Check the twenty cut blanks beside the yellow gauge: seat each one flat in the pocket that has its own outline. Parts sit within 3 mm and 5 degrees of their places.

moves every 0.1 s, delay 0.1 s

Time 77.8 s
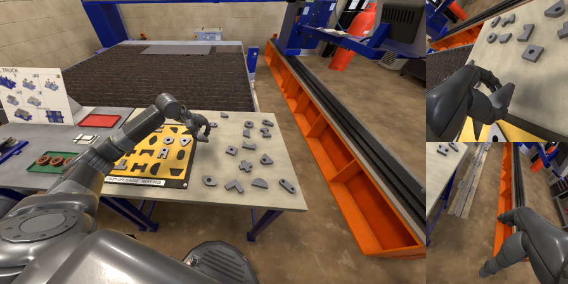C547 R621585272500600500534500594096t515488623i521606624m504606625r487607622l472604602e618531171 L484619369500600500422500437035t515478624i524428626m507428625r490457556l478458550e405594311 E520545

L492499509500481500500
L492499510500481501500
L492499510500481501500
L492499510500481500500
L493499509500481500500
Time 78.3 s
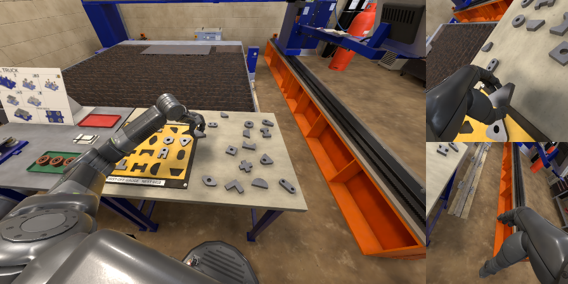C547 R621585272500600500534500594096t515488623i521606624m504606625r487607622l472604602e618531171 L479619375500600500449500414035t515478624i524428626m507428625r490457556l478458550e406595311 E520545

L493499509500481500500
L492498510500481500500
L491498510500482501500
L492499510501482501500
L492499510501481500500
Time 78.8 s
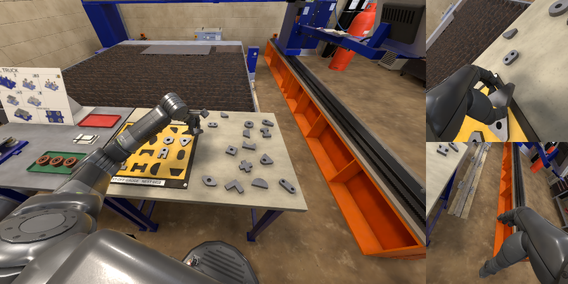C547 R621585272500600500534500594096t515488623i521606624m504606625r487607622l472604602e618531171 L475619379500600500480500402035t515478624i524428626m507428625r490457556l478458550e409596312 E520545

L492499510500481500500
L492498509500481500500
L492499509500481501500
L492499510500481501500
L492499510500481500500
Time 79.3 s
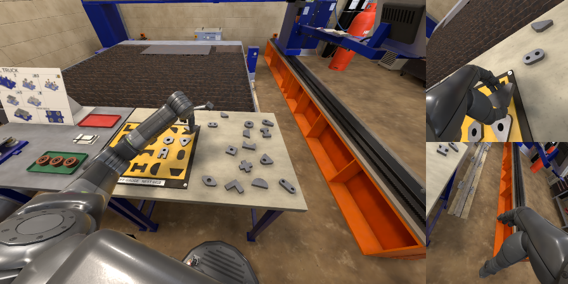C547 R621585272500600500534500594096t515488623i521606624m504606625r487607622l472604602e618531171 L471619385500600500515500401035t515478624i524428626m507428625r490457556l478458550e415598315 E520545

L492499509500481500500
L493500508500481500500e512498507
L494502507500481500500
L494505506500482501500
L496508505500484501500
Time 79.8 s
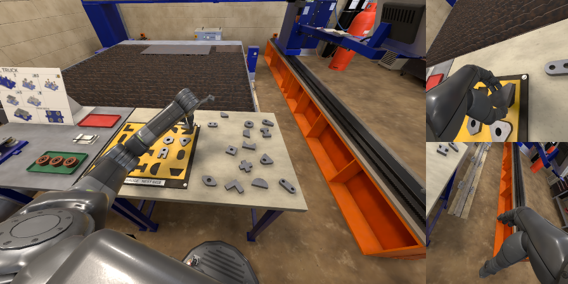C547 R621585272500600500534500594096t515488623i521606624m504606625r487607622l472604602e618531171 L468620389501600500548500412035t515478624i524428626m507428625r490457556l478458550e422598318 E520545

L497510503500487500500
L498511502500489500500
L498510501500493500500
L499508500500497500500
L499504500
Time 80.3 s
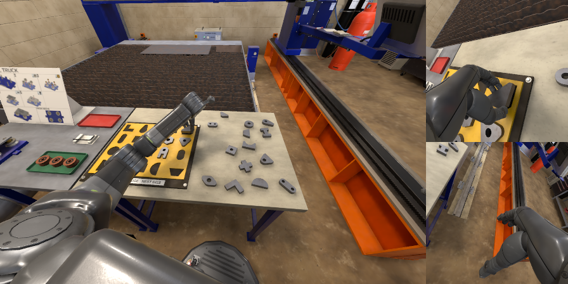C547 R621585272500600500534500594096t515488623i521606624m504606625r487607622l472604602e618531171 L467626390500600500564500423035t515478624i524428626m507428625r490457556l478458550e427599319 E520545

hold
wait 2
Lt502484497i500508498m499508498
L499498500500499500500
hold
L500498500
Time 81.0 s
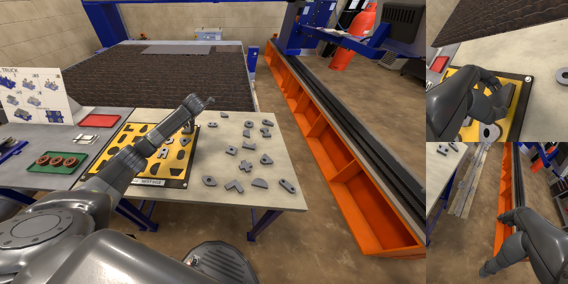C547 R621585272500600500534500594096t515488623i521606624m504606625r487607622l472604602e618531171 L467627390500600500564500424035t516478624i524429625m506428625r490457556l478458550e428600318 E520545

hold
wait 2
L499499500500501500500
hold
L498500500
L499501500
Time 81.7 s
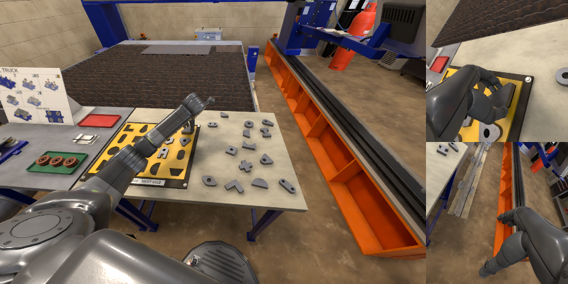C547 R621585272500600500534500594096t515488623i521606624m504606625r487607622l472604602e618531171 L467626390500600500564500423035t516478625i524429625m506428625r490457556l478458550e428600318 E520545

L499502500
hold
L499501500
L500501500
hold
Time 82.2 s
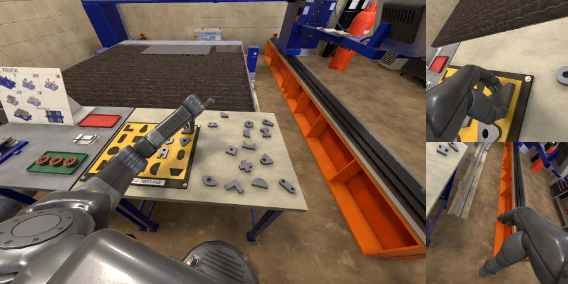C547 R621585272500600500534500594096t515488623i521606624m504606625r487607622l472604602e618531171 L466628390500600500564500423035t516478625i524429625m506428625r490457556l478458550e428600318 E520545

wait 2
L499499499t501492499i499504500m500504499
L499499499500501500500t501500500i500501500m500501500
Lt500501500i500499500m500499500
L499497500t500501500i500498500m500498500
L499493500t499501500i500497500m500497500
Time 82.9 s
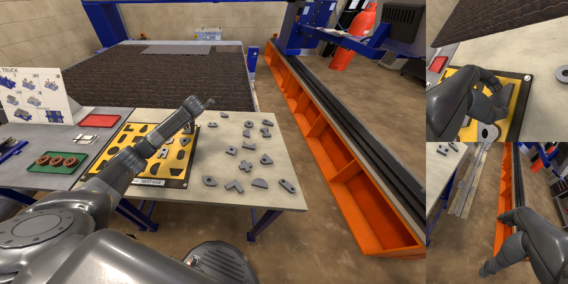C547 R621585272500600500534500594096t515488623i521606624m504606625r487607622l472604602e618531171 L467628390500600500564500423038t516480625i524428626m506428626r490457556l478458550e427601318 E520545

L500489501t500502500i500497500m500497500
L502483502500503500500t499504500i500497500m500497500r500500503l500501503
L506479503500508500500t499503500r500501504
L513482507500513500500r500502507l501502506
L520489511500516500500l501501503
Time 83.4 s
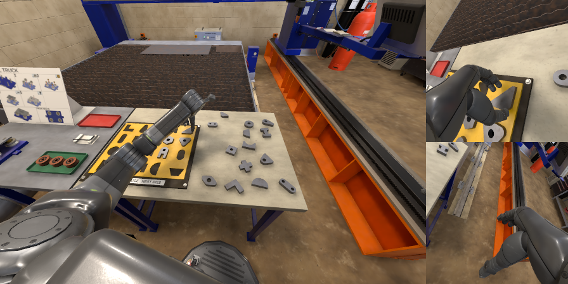C547 R621585272500600500534500594096t515488623i521606624m504606625r487607622l472604602e618531171 L468621391500600500559500420045t516483625i524424626m506424626r490458558l478459553e428598320 E520545

L527495514500517500500r500500504l501502503
L532498517500518500500r500500502l501501503
L534500518500518499500r500500502e518490509
L534499518500518499500l500500502
L530499516501517499500r500500502
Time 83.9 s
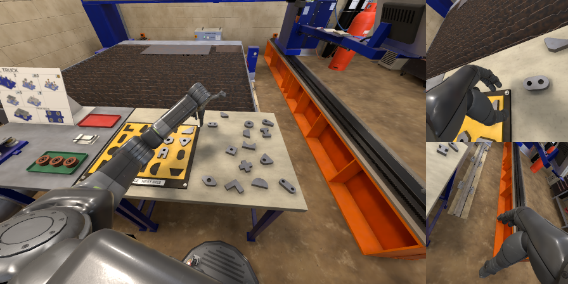C547 R621585272500600500534500594096t515488623i521606624m504606625r487607622l472604602e618531171 L482619399500600499532499405046t515484625i524423626m506423626r490459564l479461558e435594324 E520545

L526500513501517500500
L521504511501516500500
L516507509500515499500
L511510506500513499500
L506511504501510499500
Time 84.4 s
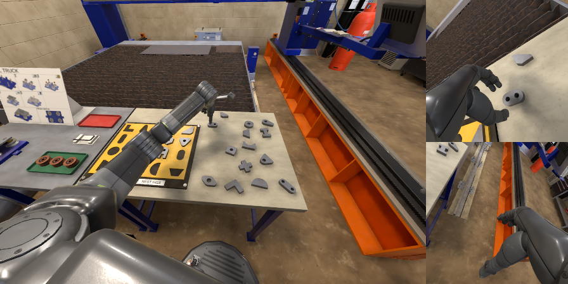C547 R621586272500600500534500594096t515488623i521606624m504606625r487607622l472604602e618531171 L495620405499600499503499400046t515484625i524423626m506423626r490459566l479461559e442591326 E520545

L502511502501507500500
L500509500500504500500
L500505500
hold
L499499500
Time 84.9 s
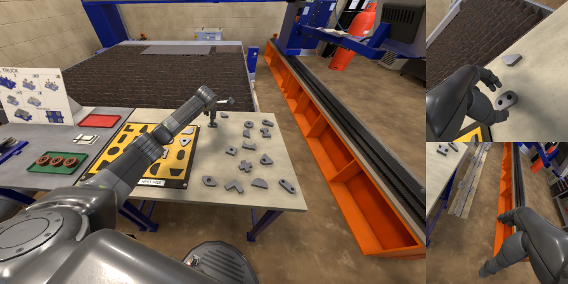C547 R621586272500600500534500594096t515488623i521606624m504606625r487607622l472604602e618531171 L498625406500600500491500400046t515484625i524423626m506423626r490459566l479461559e442592325 E520545

hold
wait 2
L499507500
L498513500
L499514500
L499510500
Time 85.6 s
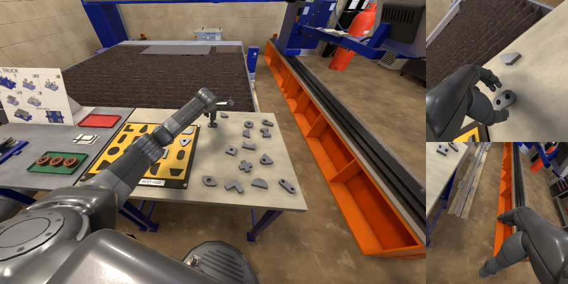C547 R621586272500600500534500594096t515488623i521606624m504606625r487607622l472604602e618531171 L497628407500600500492500400046t515484625i524423626m506423626r490459566l479461559e442594325 E520545

hold
hold
hold
Lt500496500i500504500m500503500
Lt500494500i500506500m500506500
Lt500494500i500506500
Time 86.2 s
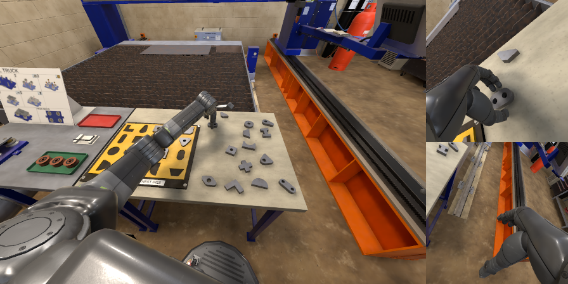C547 R621586272500600500534500594096t515488623i521606624m504606625r487607622l472604602e618531171 L497631407500600500492500400045t515483625i524424626m506424626r490459566l479461559e442595324 E520545

Lt500494500i500507500m500506500
Lt500494500i500507500m500506500
Lt500495500i499507500m500506500
Lt500498499i499503499m500501499
Lt500491497i499504498m500503498r500500499
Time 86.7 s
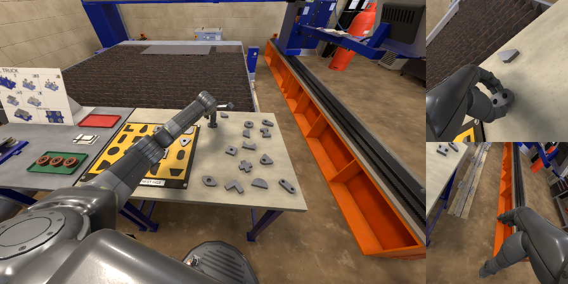C547 R621586272500600500534500594096t515488623i521606624m504606625r487607622l472604602e618531171 L497631407500600500492500400029t515477625i524433626m506433626r490459566l479461559e442595324 E520545

Lt501485496i499507498m500505498r500500497l500499498
Lt502482496i499509498m500507498l501500497
Lt502483496r500500497l501499497
L499494500r500500497l501499498
L499489500m499507497l500500498
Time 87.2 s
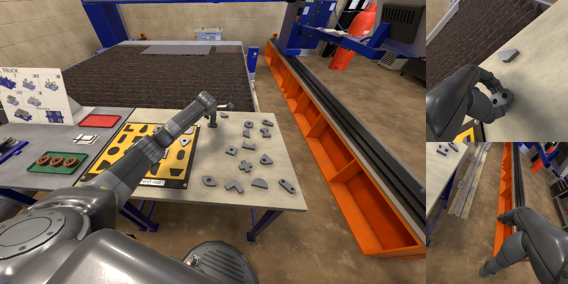C547 R621586272500600500534500594096t515488623i521606624m504606625r487607622l472604602e618531171 L497631406500600500492500400027t515475624i524433626m507433625r490459563l479460556e442595324 E520545

L498481498500504499500r499500497l500500498
L495476494500510500500
L490476489500515500500r500500497l500499498
L487480483500518500500
L484487477500519500500m500507498r500499497l500499498e465500493
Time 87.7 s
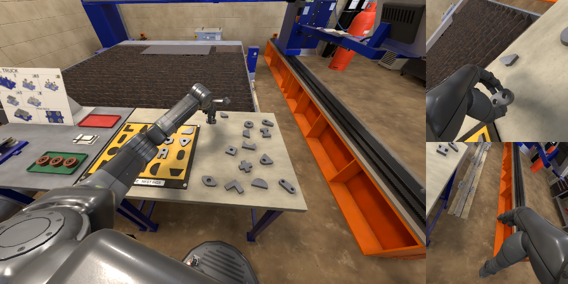C547 R621586272500600500534500594096t515488623i521606624m504606625r487607622l472604602e618531171 L495621403500600500476500403027t515475624i524433626m506433625r490459559l479460553e437593325 E520545

L482493474500519499500e462501490
L480497472499520499500
L480498471499520500500
L480499471499520500500r500499499l500499499
L481500472499519499500
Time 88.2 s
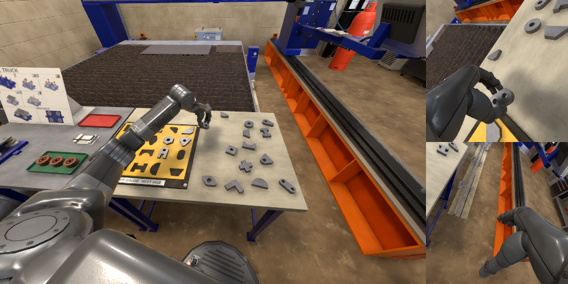C547 R621585272500600500534500594096t515488623i521606624m504606625r487607622l472604602e618531171 L486618389499600500444500417027t515475624i524433626m506433625r490458557l478459552e419593319 E520545

L481500472499520499500
L481499472500520500500
L480499472500519500500
L480499472499519500500
L481500473499519500500
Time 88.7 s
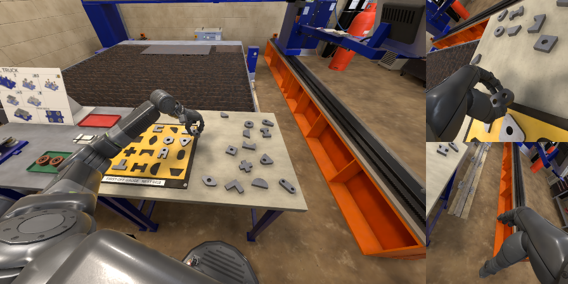C547 R621585272500600500534500594096t515488623i521606624m504606625r487607622l472604602e618531171 L476619375500600501419500441027t515475624i524433626m506433625r490458556l478458551e404592311 E520545

L481499473499520500500
L481500472499520500500
L481500473499520500500
L483501475499519500500
L485503478499519500500
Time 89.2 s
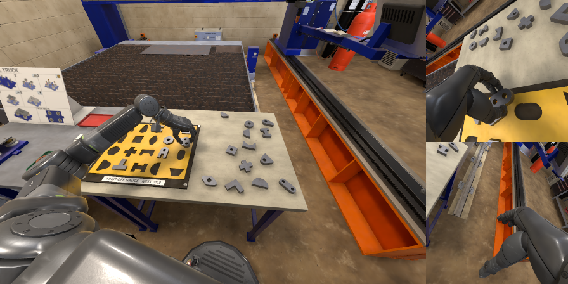C547 R621585272500600500534500594096t515488623i521606624m504606625r487607622l472604602e618531171 L467619360500600501404500474027t515475624i524433626m506433625r490458556l478458551e392588303 E520545

L488506483499518500500
L491509487499517500500
L493511491499514500500
L496511494500511500500
L498510497500507500500
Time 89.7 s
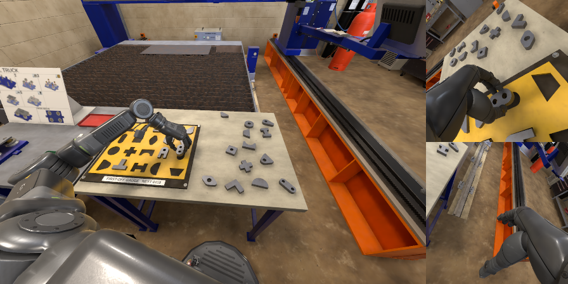C547 R621585272500600500534500594096t515488623i521606624m504606625r487607622l472604602e618531171 L462623353500600500400500503027t515475624i524433626m506433625r490458556l478458551e388586299 E520545

L499509499499504500500
hold
L500501500
hold
hold
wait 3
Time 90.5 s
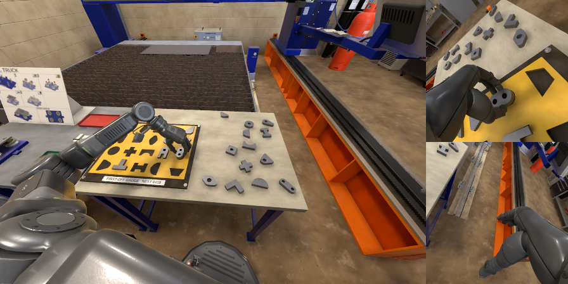C547 R621585272500600500534500594096t515488623i521606624m504606625r487607622l472604602e618531171 L461626352500600500400500508027t515475624i524433626m506433625r490458556l478458551e389588299 E520545

L501500501
hold
hold
L500499501
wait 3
L501500501
L501500501500499500500
L501501500
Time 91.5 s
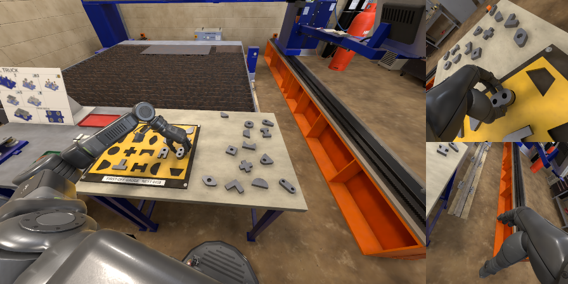C547 R621585272500600500534500594096t515488623i521606624m504606625r487607622l472604602e618531171 L462627352500600500400500508027t515475624i524433626m506433625r490458556l478458551e389588300 E520545

L500502500
L500502500
L500502501
L500502501
hold
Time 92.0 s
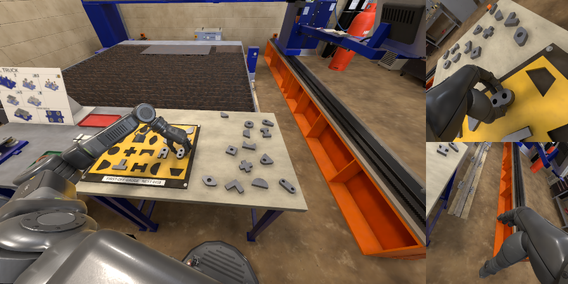C547 R621585272500600500534500594096t515488623i521606624m504606625r487607622l472604602e618531171 L462628352500600500400500507027t515475624i524433626m506433625r490458556l478458551e389588299 E520545

L500500500
hold
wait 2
Lt501492499i499505499m500504499
L500499500500499500500t500501500i500501500m500501500
Li500499500m500499500
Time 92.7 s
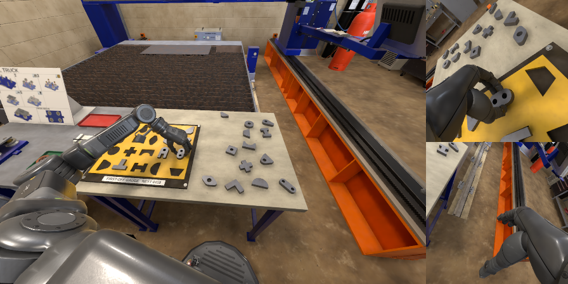C547 R621585272500600500534500594096t515488623i521606624m504606625r487607622l472604602e618531171 L462628352500600500400500507028t515475624i524433626m506433625r490458556l478458551e389589299 E520545

L500498501t500501500i500498500m500498500
L500494501500501500500t500501500i500497500m500497500
L501489500t500502500i500497500m500497500
L505482499500499500500t500507500i500491500m500492500r500500503l500501503
L510479498500497500500t500512500i500487500m500488500r500501504
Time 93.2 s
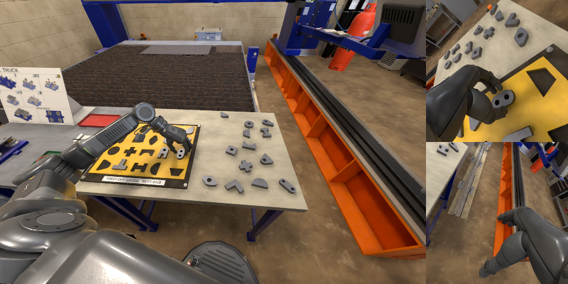C547 R621585272500600500534500594096t515488623i521606624m504606625r487607622l472604602e618531171 L462626352500600500400500507034t515478625i524430626m506429626r490458556l478458551e389588300 E520545

L522482496500496500500t500515500i500484500m500485500r500502507l501502506
L534489493500495500500l500501503
L545494491500494500500i500495499r500500504l500500503
L551498490500494500500r500500502l500500502
L555499489500495500500r500500502
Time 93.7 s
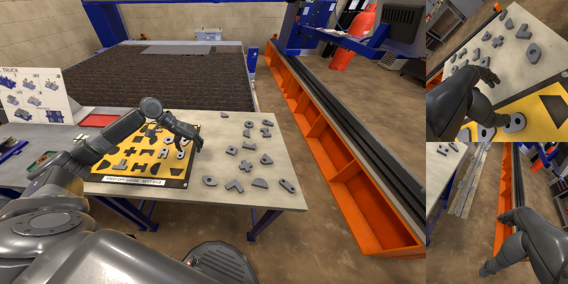C547 R621585272500600500534500594096t515488623i521606624m504606625r487607622l472604602e618531171 L475619349500600500400500499066t515494625i524413626m506413626r490460563l478460556e395590304 E520545

L554500489500495500500r500500502
L554500488500494500500t500499500l500500501
L554499488500494499500r500500501
L555499488501494499500
L553500489501494500500l501501501
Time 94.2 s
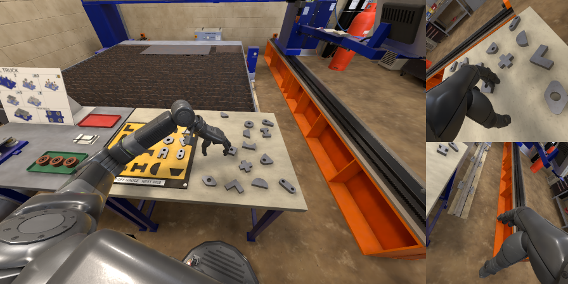C547 R621585272500600500534500594096t515488623i521606624m504606625r487607622l472604602e618531171 L503619343500600499401500489067t515494625i524413625m506413626r490459566l478460559e414598314 E520545

L549500490500494500500
L542500491500494499500
L534503493500495499500
L525507495500495500500
L517510496501496500500
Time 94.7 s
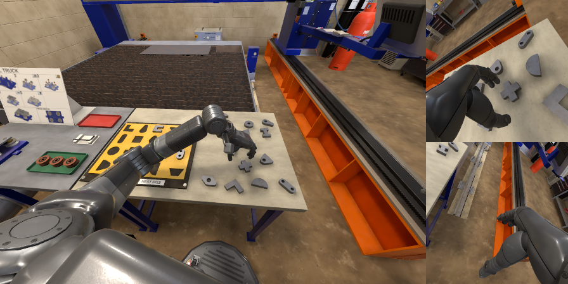C547 R621586272500600500534500594096t515488623i521606624m504606625r487607622l472604602e618531171 L527619338500600500402500479067t515494625i524413625m506413626r490460566l479461559e434602319 E520545

L511511497501497499500
L505510499500498499500
L502509500
L500505500
hold
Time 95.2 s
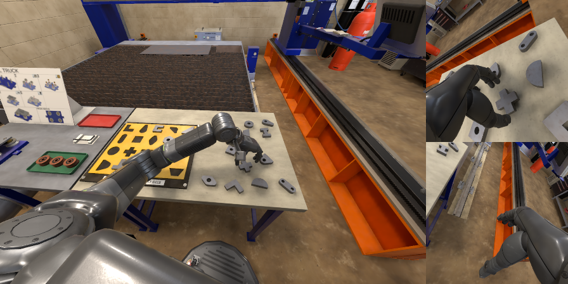C547 R621585272500600500534500594096t515488623i521606624m504606625r487607622l472604602e618531171 L533625337500600500404500474067t515494625i524413625m506413626r490460566l479461559e439605318 E520545

hold
hold
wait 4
L498507500
L498514500
L498515500
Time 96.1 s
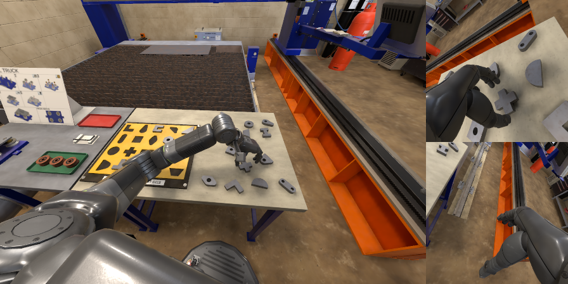C547 R621585272500600500534500594096t515488623i521606624m504606625r487607622l472604602e618531171 L533626337500600500403500474067t515494625i524413625m506413626r490460566l479461559e438605317 E520545

L499509501
L499504501
hold
hold
hold
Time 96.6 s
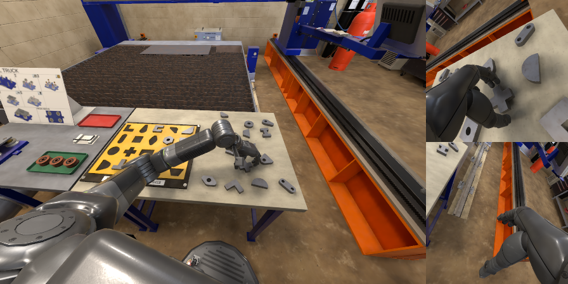C547 R621585272500600500534500594096t515488623i521606624m504606625r487607622l472604602e618531171 L533631337500600500403500474067t515494625i524413625m506413626r490460566l479461559e437607316 E520545

Lt500496500i500506500m500505500
hold
Lt500496500i500506500m500505500
Lt500497500i500505500m500505500
Lt500496500i499500500m500506500
Li500499500m500506500
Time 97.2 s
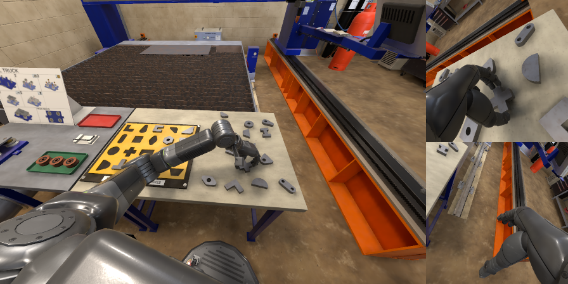C547 R621585272500600500534500594096t515488623i521606624m504606625r487607622l472604602e618531171 L533631337500600500403500474055t515489625i524420625m506419626r490460566l479461559e437607316 E520545

Lt500499500i500501500m500501499
Lt501492500i500505500m500504499r500500498l500500499
Lt501486499i499508500m500507498r500500497l500500497
Lt501484498i499508499m500508498l501500497
L499497500t501483498i499509499m500509498r500500497
L499492500m500510498r500500497l501499498
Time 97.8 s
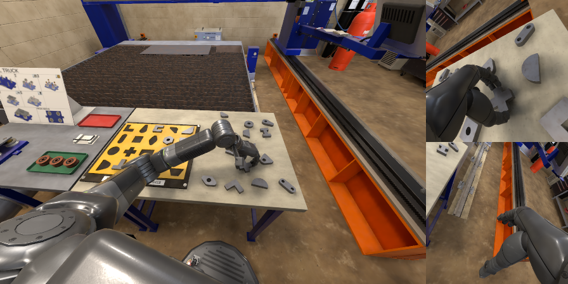C547 R621585272500600500534500594096t515488623i521606624m504606625r487607622l472604602e618531171 L533631337500600500403500474052t515488625i524421625m507421625r490460564l479461557e437607316 E520545

L497485501l500500498
L493478502500501500500m499509498r500500497l500500498
L483475503500502500500l500500498
L471477505500503500500r500500497l500499498
L458483507500504500500
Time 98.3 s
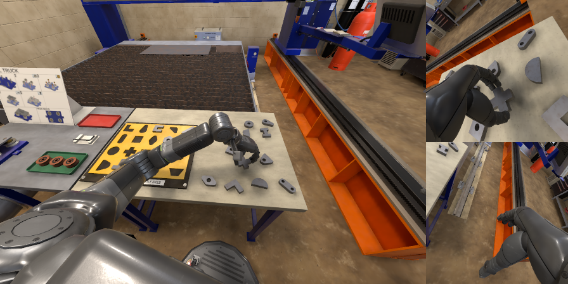C547 R621586272500600500534500594096t515488623i521606624m504606625r487607622l472604602e617531171 L530623337500600500403500475051t515488625i523421625m506422625r491460560l479461554e435604318 E520545

L449490508500504500500
L444496508500504500500t500483497r499499498l500499498
L443498509499504500500
L444499509499504500500
L443499509500503500500r500498499l500499500
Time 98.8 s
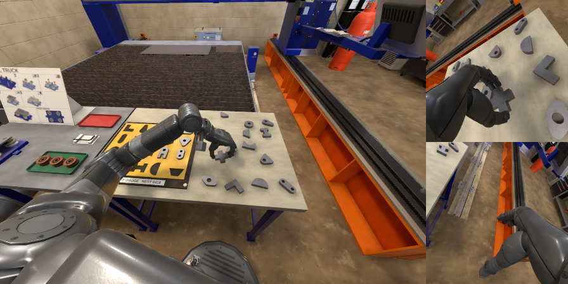C547 R621585272500600500534500594096t515488623i521606624m504606625r487607622l472604602e618531171 L505619341500600500402500482051t515488624i523422625m506422625r490459557l478459551e413598313 E520545

L442499509500503500500
L443499509499504500500
L443499510499504501500
L444500509500504501500
L443500509500503500500
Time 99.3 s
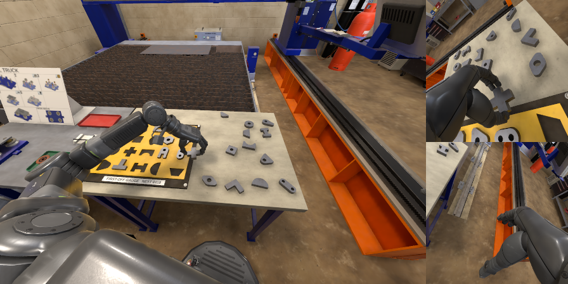C547 R621585272500600500534500594096t515488623i521606624m504606625r487607622l472604602e618531171 L475619346500600500401500489051t515488624i523422625m506422625r490457556l478458551e391588301 E520545

L443499509500503500500
L444499510500504500500
L444499509500504501500
L444499509499504501500e485465486
L444499509499504501500e489468489
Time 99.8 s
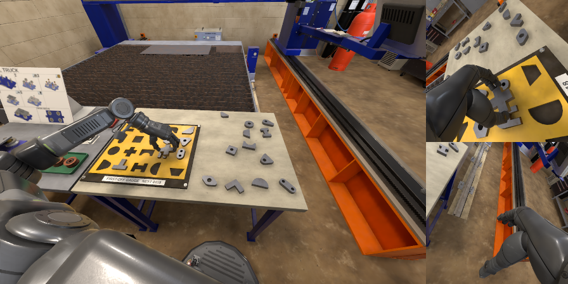C547 R621585272500600500534500594096t515488623i521606624m504606625r487607622l472604602e618531171 L446619350501600501400501495051t515488624i523422625m506422625r490457556l478458551e377573290 E520545

L443499510500503500500
L444500509500504500500
L447500508500504501500
L454502507500504501500
L461504507500503501500
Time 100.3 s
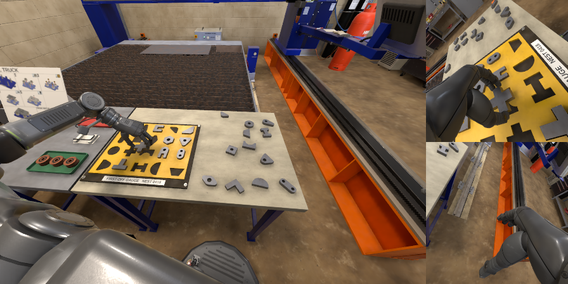C547 R621585272500600500534500594096t515488623i521606624m504606625r487607622l472604602e618531171 L417619355501600500400501502051t515488624i523422625m506422625r490457556l478458551e374560286 E520545

L469507505500503501500
L478510504500503501500
L486511502499503501500
L492511502
L497509501500501501500
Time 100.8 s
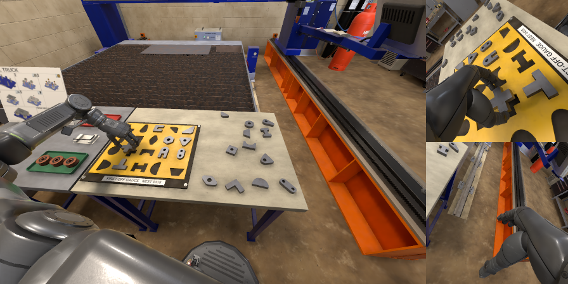C547 R621585272500600500534500594096t515488623i521606624m504606625r487607622l472604602e618531171 L401623357501600500400501507051t515488624i523422625m506422625r490457556l478458551e375566287 E520545

L499506501
hold
L501500500
hold
hold
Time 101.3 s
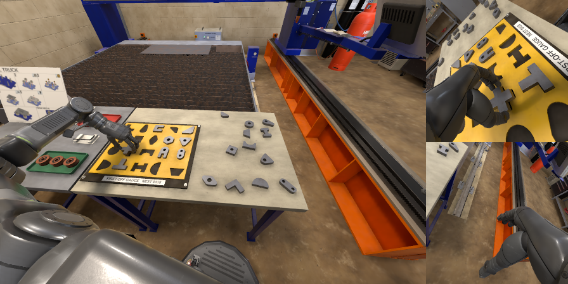C547 R621585272500600500534500594096t515488623i521606624m504606625r487607622l472604602e618531171 L400626357500600500400500508051t515488624i523422625m506422625r490457556l478458551e376569288 E520545

L501498501
Lt500484498i500508499
hold
hold
hold
hold
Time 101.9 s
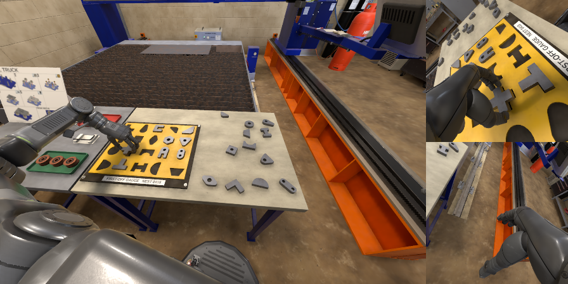C547 R621585272500600500534500594096t515488623i521606624m504606625r487607622l472604602e618531171 L400626357500600500400500508051t514488624i524422625m506422625r490457556l478458551e376569288 E520545

hold
hold
L503498500
hold
hold
L501499501
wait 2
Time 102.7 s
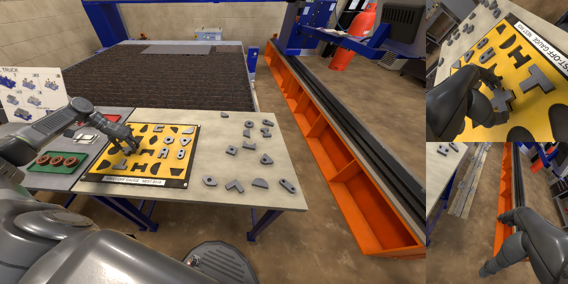C547 R621585272500600500534500594096t515488623i521606624m504606625r487607622l472604602e618531171 L400626357500600500400500508051t514488624i524422625m506422625r490457556l478458551e376569288 E520545

L502499500
hold
L502500500
L501501500
L501502500
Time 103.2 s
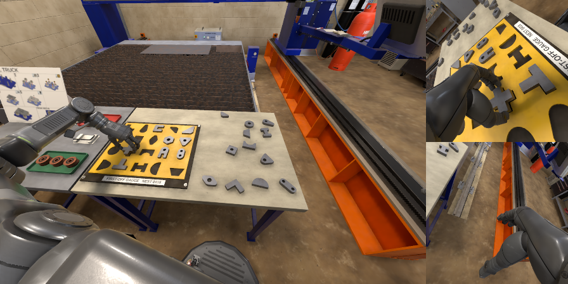C547 R621585272500600500534500594096t515488623i521606624m504606625r487607622l472604602e618531171 L401627357500600500400500508051t514488624i524422625m506422625r490457556l478458551e376569288 E520545

L501502501
L501502501
hold
L501500500
L501499500
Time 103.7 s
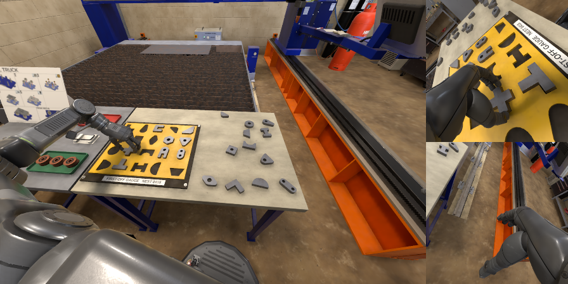C547 R621585272500600500534500594096t515488623i521606624m504606625r487607622l472604602e618531171 L401628357500600500400500508051t514488624i524422625m506422625r490457556l478458551e376570288 E520545

hold
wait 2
L501499501t501492499i500504499m500504499
Lt500501500i500501500m500501500
L501499500500501500500i500499500m500499500
L501497500t500501500i500498500m500498500
